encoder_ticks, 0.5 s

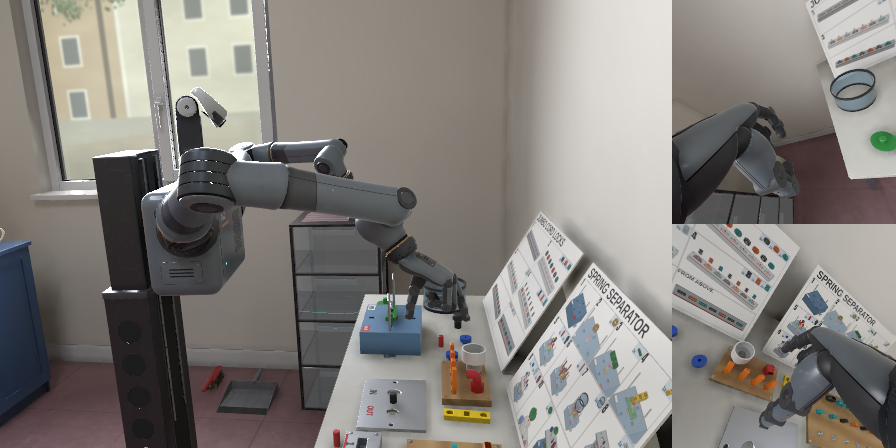R joints 112 84 -116 102 -102 51 -117, 600 -283 160, 2 0 -100, 96 -29 2, 65, tips 17 -8 123, 29 101 125, 6 44 75, -13 40 66. L joints 119 120 -110 127 -102 66 -131, 461 332 215, 1 1 -100, -96 -28 -1, 23, tips 18 -19 108, 26 -73 109, 6 -44 75, -13 -40 66. Torso joints 580. Base. Camera 479 -1294 573, -7 97 -22, 100 6 -5
3327,3007,731,3204,887,2632,713,65,17,-8,123,29,101,125,6,44,75,-13,40,66,3398,3408,798,3491,890,2798,555,23,18,-19,108,26,-73,109,6,-44,75,-13,-40,66,580,0,0,2048

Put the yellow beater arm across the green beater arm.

3208,3004,688,3035,963,2460,525,65,17,-8,123,29,101,125,6,44,75,-13,40,66,3398,3407,798,3490,890,2799,555,23,17,-19,108,27,-74,109,6,-44,74,-13,-40,66,580,0,0,2048
